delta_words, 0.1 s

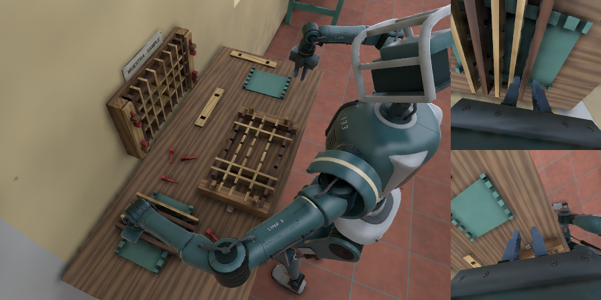R 333 867 1027, 0 100 0, 79 0 -62, 22. L -275 964 361, -24 96 11, -41 0 -91, 24. Base. Camera 1039, 1 81 59, 100 -1 0

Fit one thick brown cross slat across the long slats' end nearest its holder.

R right 0 L right 16 down 19 near 7 tipaway 0 B500500500
